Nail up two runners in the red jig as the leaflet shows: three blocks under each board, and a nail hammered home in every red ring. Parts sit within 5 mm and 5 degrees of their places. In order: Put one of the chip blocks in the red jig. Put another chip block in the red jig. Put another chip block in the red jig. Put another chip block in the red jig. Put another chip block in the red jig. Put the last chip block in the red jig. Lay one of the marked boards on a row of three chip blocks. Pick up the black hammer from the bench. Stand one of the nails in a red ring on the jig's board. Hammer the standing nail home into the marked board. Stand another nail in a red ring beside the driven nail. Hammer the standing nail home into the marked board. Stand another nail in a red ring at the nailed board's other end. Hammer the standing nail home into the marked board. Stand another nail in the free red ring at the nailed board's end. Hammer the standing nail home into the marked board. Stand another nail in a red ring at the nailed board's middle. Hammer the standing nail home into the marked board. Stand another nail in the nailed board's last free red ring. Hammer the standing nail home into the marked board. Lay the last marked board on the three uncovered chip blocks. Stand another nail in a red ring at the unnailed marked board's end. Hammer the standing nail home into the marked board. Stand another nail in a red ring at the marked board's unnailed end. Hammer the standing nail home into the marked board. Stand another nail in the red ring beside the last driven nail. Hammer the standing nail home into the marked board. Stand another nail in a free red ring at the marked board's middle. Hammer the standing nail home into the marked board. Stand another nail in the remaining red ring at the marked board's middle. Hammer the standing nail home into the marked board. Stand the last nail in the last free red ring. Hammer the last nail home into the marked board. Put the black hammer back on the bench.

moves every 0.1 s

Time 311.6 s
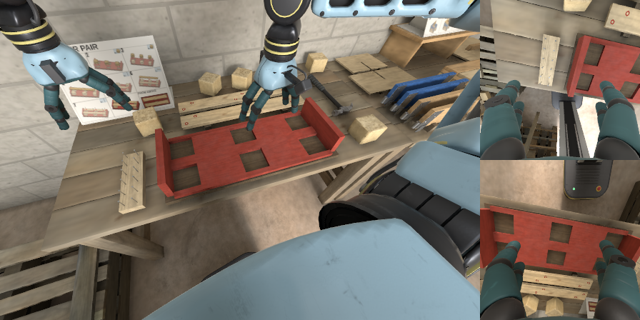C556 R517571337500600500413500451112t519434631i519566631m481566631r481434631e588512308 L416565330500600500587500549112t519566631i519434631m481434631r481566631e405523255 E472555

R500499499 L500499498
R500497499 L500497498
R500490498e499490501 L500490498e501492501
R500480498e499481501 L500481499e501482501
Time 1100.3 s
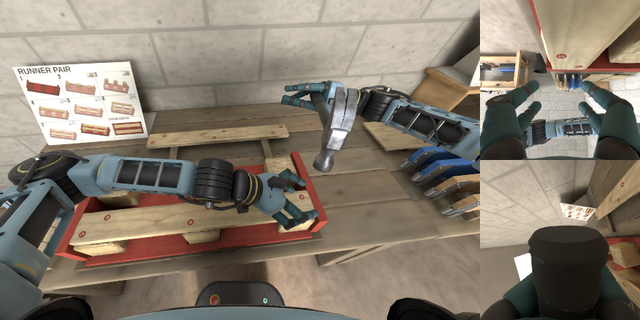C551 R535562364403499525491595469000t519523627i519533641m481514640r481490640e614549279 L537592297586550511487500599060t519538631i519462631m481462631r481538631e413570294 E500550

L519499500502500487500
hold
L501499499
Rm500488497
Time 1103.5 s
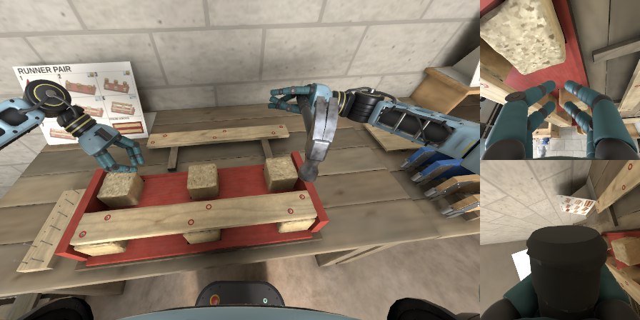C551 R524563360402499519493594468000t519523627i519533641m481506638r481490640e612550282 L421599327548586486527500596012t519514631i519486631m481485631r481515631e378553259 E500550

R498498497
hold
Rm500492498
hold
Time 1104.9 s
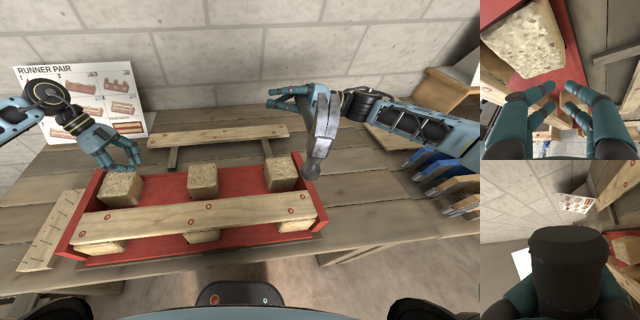C551 R523563360402498518493595468000t519523627i519533641m481514640r481490640e611549282 L420599327547587486528500596012t519514631i519486631m481485631r481515631e377553259 E500550

B498515537
Rm500489497 B497522551
B497527562
R496498498m500490497 B497530569
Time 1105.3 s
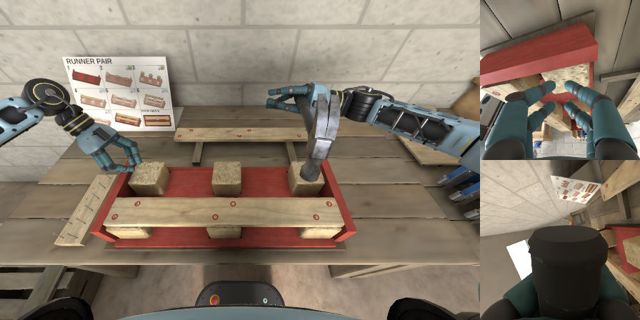C551 R523563360402499518493595468000t519523627i519533641m481511640r481490640e611549282 L419599327547587486528500596012t519514631i519486631m481485631r481515631e377553259 E500550

B496530572
Rm500490497 B496529570
B496526564
Rm500492498 B497522553
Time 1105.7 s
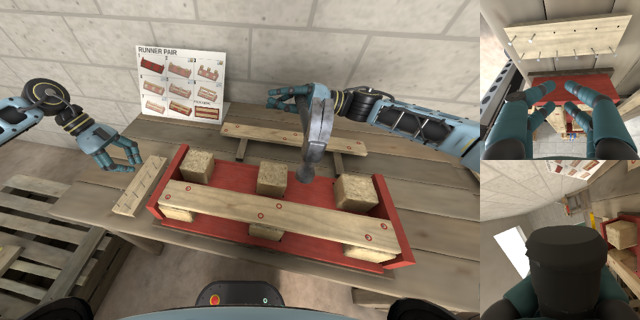C551 R523562360402499518493595468000t519523627i519533641m481507638r481490640e612549282 L420599327547587487528500596012t519514631i519486631m481485631r481515631e379553259 E500550

B498517539
B499510523
R504499499495500501500m500493499
hold
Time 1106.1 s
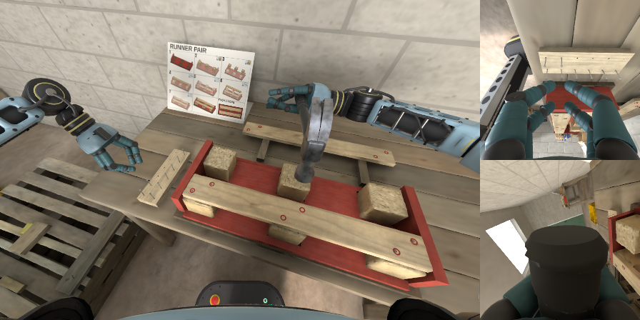C551 R524562360402499518493595468000t519523627i519533641m481509639r481490640e613549282 L420599327547587487528500596012t519514631i519486631m481485631r481515631e379553259 E500550

hold
Rm500492499
R497498498496500499500m500493499
hold
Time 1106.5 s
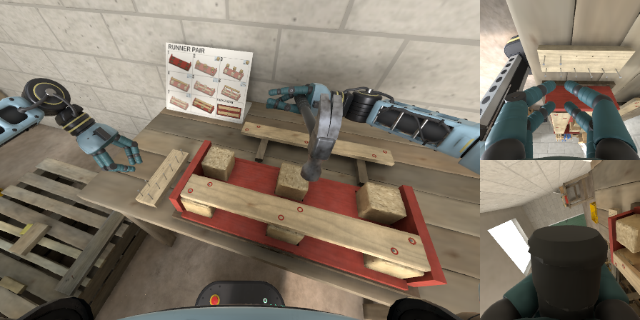C551 R524562360402498518492594468000t519523627i519533641m481512640r481490640e611549282 L420599327547587487528500596012t519514631i519486631m481485631r481515631e378553259 E500550

hold
hold
hold
hold
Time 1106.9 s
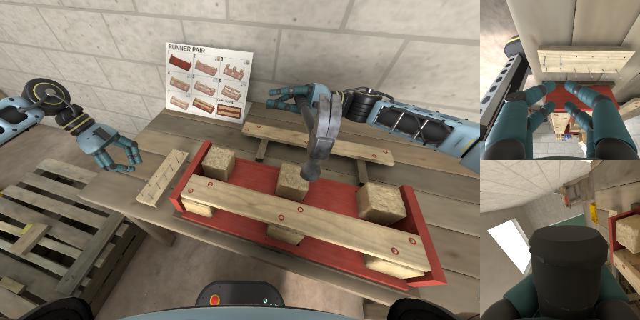C551 R523562360402498518492595468000t519523627i519533641m481514640r481490640e611549282 L420599327547587487528500596012t519514631i519486631m481485631r481515631e378553259 E500550

Rm500488497
hold
hold
L499507499
L498516500
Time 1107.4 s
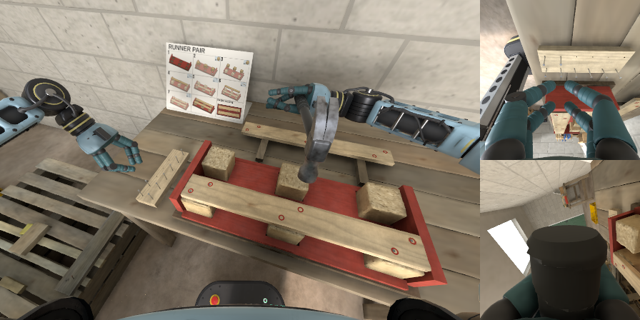C551 R523562360402498518492595468000t519523627i519533641m481509639r481490640e612549282 L420599327547587487528500596012t519514631i519486631m481485631r481515631e378553259 E500550

Rm500491498 L496531501
L494542501
L493545501
Rm500492498 L495541500
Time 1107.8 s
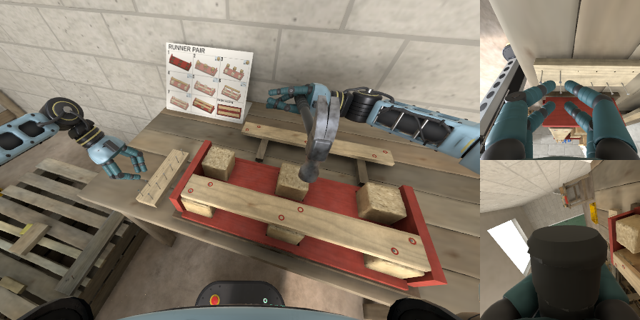C551 R523562360402498518492594468000t519523627i519533641m481510639r481490640e612549282 L418612328547587486528500596012t519514631i519486631m481485631r481515631e379556260 E500550

L497532500
L499526499
L499523499
L500521499
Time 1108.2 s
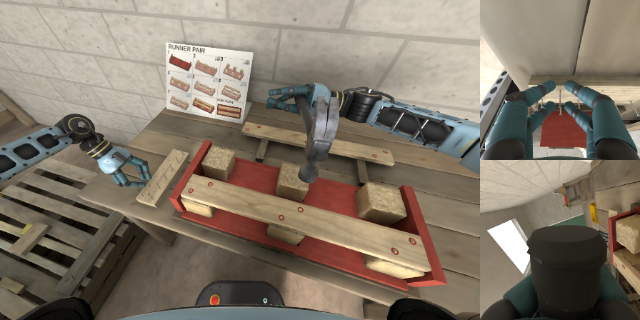C551 R523562360402498518492595468000t519523627i519533641m481509639r481490640e612549282 L417623328547587486528500596012t519514631i519486631m481485631r481515631e379559261 E500550

L500514499
hold
hold
hold
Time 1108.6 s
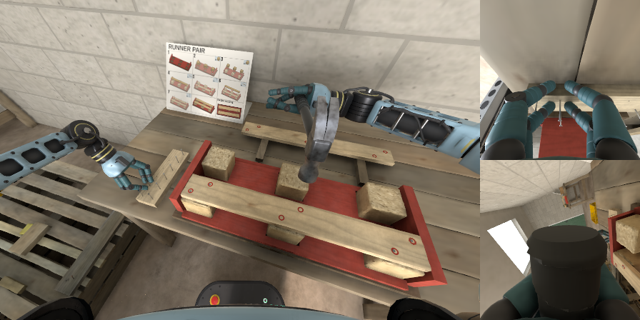C551 R523562360402498518492595468000t519523627i519533641m481509639r481490640e612549282 L417627328547587486528500596012t519514631i519486631m481485631r481515631e380560262 E500550

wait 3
L501498498
hold
hold
L500499499
L500499499500501500500
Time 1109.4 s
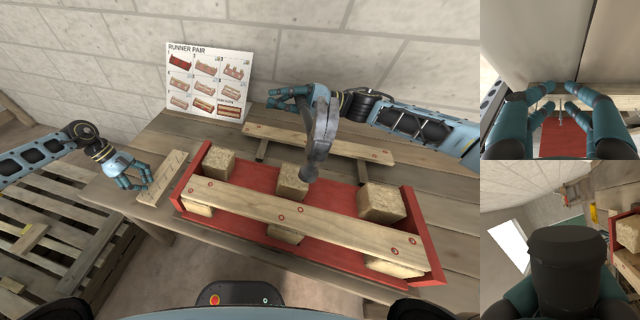C551 R523562360402498518492595468000t519523627i519533641m481509639r481490640e612549282 L417626328547587487528500596012t519514631i519486631m481485631r481515631e380559262 E500550

Rm500493499
hold
Rm500493499
hold
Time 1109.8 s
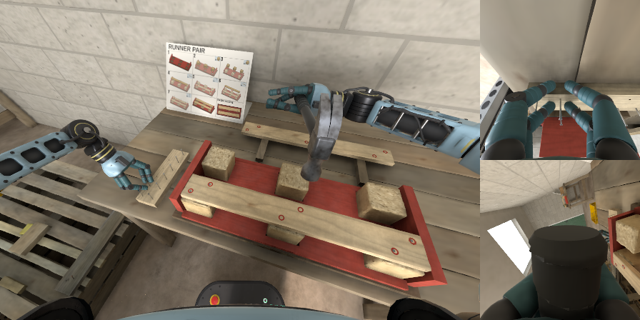C551 R523562360402498518492594468000t519523627i519533641m481513640r481490640e612549282 L417626328547587486529500596012t519514631i519486631m481485631r481515631e380559262 E500550

hold
hold
L500500499
Rm500489498 L500501500
hold
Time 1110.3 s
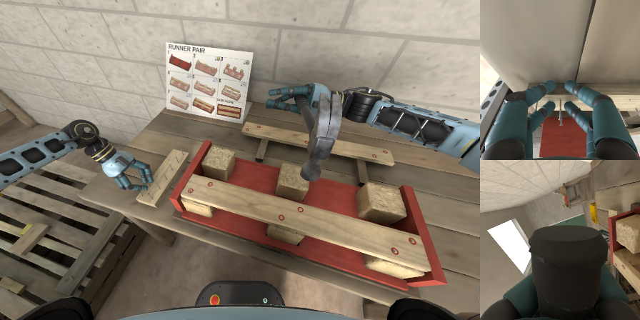C551 R523562360402498518492594468000t519523627i519533641m481514640r481490640e612549282 L417626328547587486529500596012t519514631i519486631m481485631r481515631e380560262 E500550

Rm500488497
hold
Lt500495500i500505500m500505500r500495500
hold
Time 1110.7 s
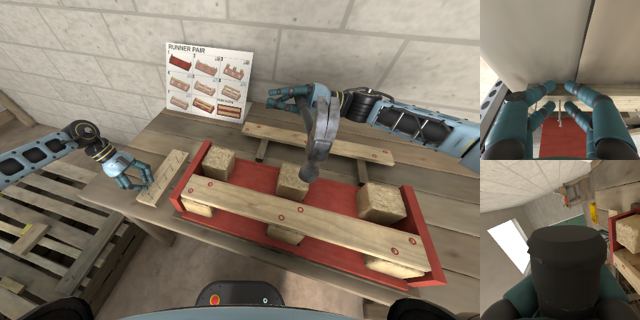C551 R523562360402498518492595468000t519523627i519533641m481510639r481490640e612549282 L417627328547587486529500596010t519513631i519487631m481486631r481514631e380560262 E500550

Lt500495500i500505500m500505500r500495500
Rm500492498 Lt500494500i500505500m500505500r500494500
Lt500495500i500505500m500505500r500495500
Lt500498500i500503500r500497500
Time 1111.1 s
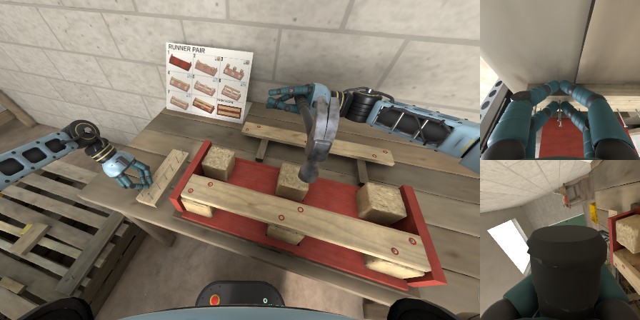C551 R523562360402498518492595468000t519523627i519533641m481509639r481490640e612549282 L417627328547587486529500596000t519506632i519492631m481491632r481508632e380560262 E500550

Lt500499499i500502499m500502499r500498499
Lm500502498r500498498
hold
hold
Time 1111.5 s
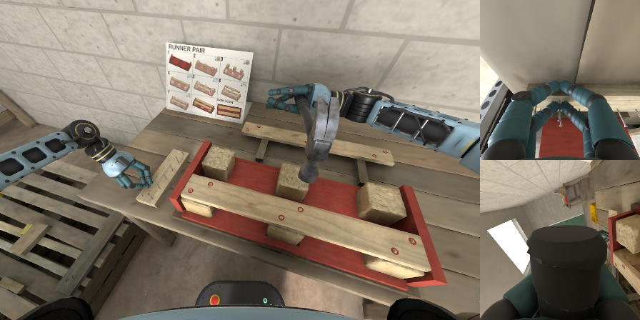C551 R523562360402498518492595468000t519523627i519533641m481508639r481490640e612549282 L417627328547587486529500596000t519507631i519493631m481492631r481508631e380560262 E500550

hold
L500496499
Rm500493499 L500493499
L500487499
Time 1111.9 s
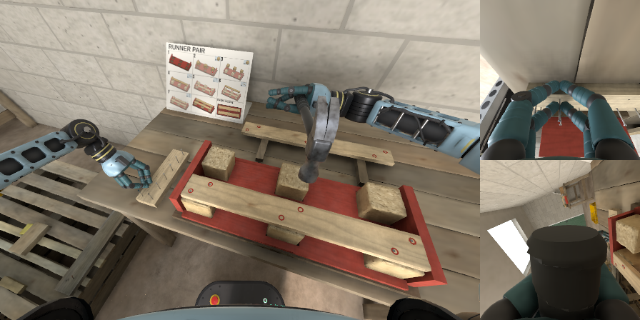C551 R523562360402498518492595468000t519523627i519533641m481510639r481490640e612549282 L417626328547587486529500596000t519506631i519493631m481492631r481508631e380559262 E500550

Rm500494499 L500481498
Rm500494499 L501473498
Rm500494499 L502465498
L504453498
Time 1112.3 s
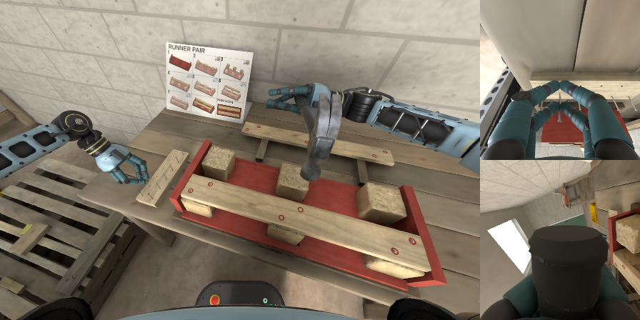C551 R523562360402498518492594468000t519523627i519533641m481514640r481490640e612549282 L417618328546588486528500596000t519506631i519493631m481492631r481508631e379557261 E500550

L506444497
L511442495500500500500
Rm500491498 L517448493500499500500
L529461488
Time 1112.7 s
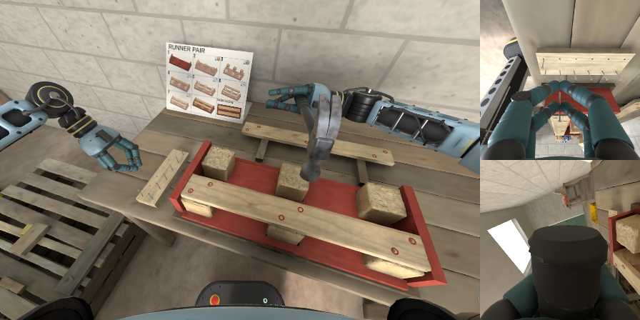C551 R523562360402498518492595468000t519523627i519533641m481515641r481490640e612549282 L420601328546588487528499596000t519507631i519493631m481492631r481508631e378553259 E500550

Rm500490498 L541475484499498500500e500493502
Rm500488497 L552488479499498500500e500495502
Rm500488497 L558495477499497499500
Rm500488497 L561499476500497499500
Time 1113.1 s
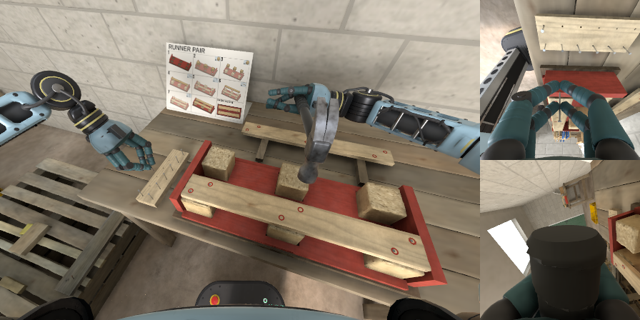C551 R523562360402498518492595468000t519523627i519533641m481510639r481490640e611549282 L437592322546588488525500597000t519507631i519493631m481492631r481508631e378551259 E500550

Rm500489497 L562499476500497499500
Rm500489497 L562499476500497499500
Rm500489497 L562500475500497499500
Rm500489497 L561500475500497499500
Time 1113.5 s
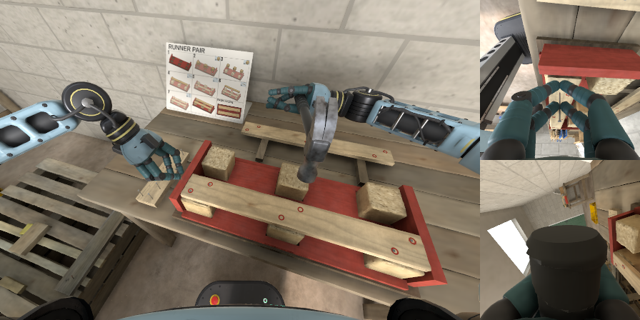C551 R523562360402498518492595468000t519523627i519533641m481508639r481490640e611549282 L458592314546588490522500598000t519507631i519493631m481492631r481508631e380552265 E500550

L561500475500497499500e517498529
L561500476500497499500
Rm500491498 L562500476500497499500
Rm500492498 L562500475500496499500
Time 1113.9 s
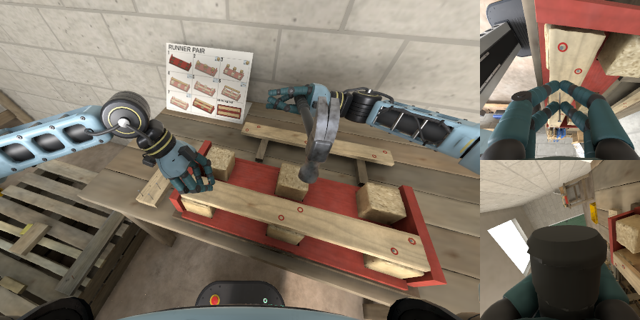C551 R523563360402498518492595468000t519523627i519533641m481507639r481490640e611549282 L480593307546588492518500598000t519507631i519493631m481492631r481508631e387551276 E500550

Rm500493499 L562499475500496499500
Rm500494499 L562499475500497499500
Rm500495499 L561500475500497499500e548492537
L559502476500497499500e549492533
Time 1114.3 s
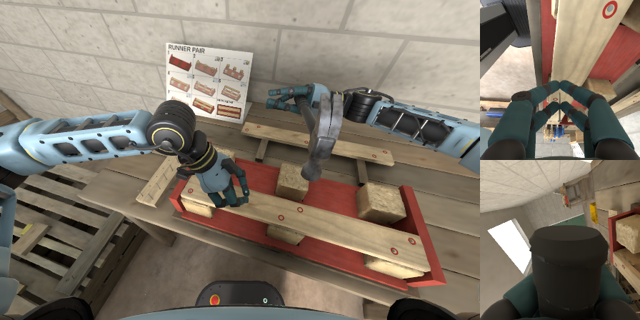C551 R523563360402498518492594468000t519523627i519533641m481512640r481490640e611549282 L501593299546589493514500599000t519507631i519493631m481492631r481508631e401550290 E500550

Rm500490498 L554504478500497499500e551495528
L544510483e543502521
L532514487e532506514
L517513492e518506507
